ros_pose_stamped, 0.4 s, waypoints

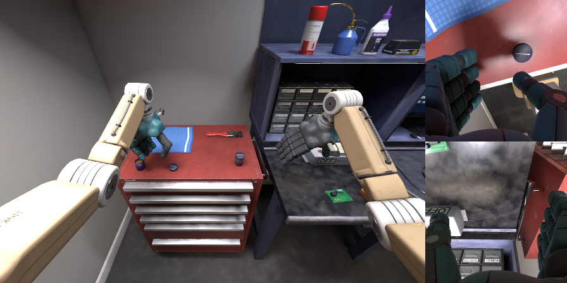R 649 -389 122, 25 0 -97, 0 100 0, 156, tips 0 -96 181, 43 93 184, 14 93 184, -14 93 184, -43 93 184. L 676 255 105, 0 0 -100, -29 -96 0, 57, tips 0 43 180, 43 -40 183, 14 -40 183, -14 -40 183, -43 -40 183. Camera 110 -1 594, 79 0 -61, 0 -100 0
right_pose: {position: {x: 0.6488, y: -0.3891, z: 0.1215}, orientation: {x: -0.001, y: 0.992, z: -0.002, w: 0.125}}
right_gripper: {position: 0.1564}
right_thumb: {thumb_x: 0.0000, thumb_y: -0.0959, thumb_z: 0.1806}
right_index: {index_x: 0.0427, index_y: 0.0929, index_z: 0.1836}
right_middle: {middle_x: 0.0142, middle_y: 0.0929, middle_z: 0.1836}
right_ring: {ring_x: -0.0142, ring_y: 0.0929, ring_z: 0.1836}
right_little: {little_x: -0.0427, little_y: 0.0929, little_z: 0.1836}
left_pose: {position: {x: 0.6761, y: 0.2548, z: 0.1046}, orientation: {x: 0.989, y: -0.147, z: -0.002, w: 0.001}}
left_gripper: {position: 0.0570}
left_thumb: {thumb_x: 0.0000, thumb_y: 0.0427, thumb_z: 0.1805}
left_index: {index_x: 0.0427, index_y: -0.0401, index_z: 0.1833}
left_middle: {middle_x: 0.0142, middle_y: -0.0401, middle_z: 0.1833}
left_ring: {ring_x: -0.0142, ring_y: -0.0401, ring_z: 0.1833}
left_little: {little_x: -0.0427, little_y: -0.0401, little_z: 0.1833}

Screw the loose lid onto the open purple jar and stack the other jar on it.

right_pose: {position: {x: 0.6490, y: -0.3891, z: 0.1213}, orientation: {x: -0.001, y: 0.992, z: -0.002, w: 0.125}}
right_thumb: {thumb_x: 0.0000, thumb_y: -0.0958, thumb_z: 0.1806}
right_index: {index_x: 0.0427, index_y: 0.0928, index_z: 0.1837}
right_middle: {middle_x: 0.0142, middle_y: 0.0928, middle_z: 0.1837}
right_ring: {ring_x: -0.0142, ring_y: 0.0928, ring_z: 0.1837}
right_little: {little_x: -0.0427, little_y: 0.0928, little_z: 0.1837}
left_pose: {position: {x: 0.6755, y: 0.2262, z: 0.0992}, orientation: {x: 0.896, y: -0.443, z: 0.000, w: -0.003}}
left_gripper: {position: 0.0576}
left_thumb: {thumb_x: 0.0000, thumb_y: 0.0436, thumb_z: 0.1799}
left_index: {index_x: 0.0427, index_y: -0.0402, index_z: 0.1832}
left_middle: {middle_x: 0.0142, middle_y: -0.0402, middle_z: 0.1832}
left_ring: {ring_x: -0.0142, ring_y: -0.0402, ring_z: 0.1832}
left_little: {little_x: -0.0427, little_y: -0.0402, little_z: 0.1832}
